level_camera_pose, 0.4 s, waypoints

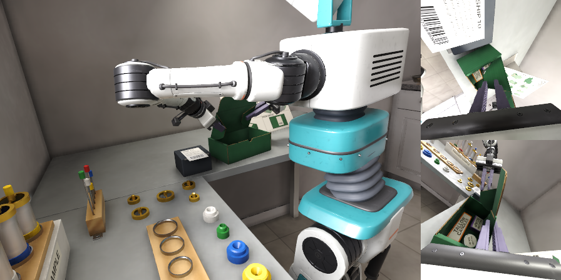R 143 288 1157, -87 36 -34, -48 -50 72, 8. L 12 283 1006, 42 58 69, -49 -50 72, 20. Base. Camera 441, -3 32 95, 100 9 0
R536572539413536466452450572008 L503571502542558569451450572020 B500500500

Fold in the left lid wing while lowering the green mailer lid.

R538576536408529473461428557000 L501570494537554576456438565020
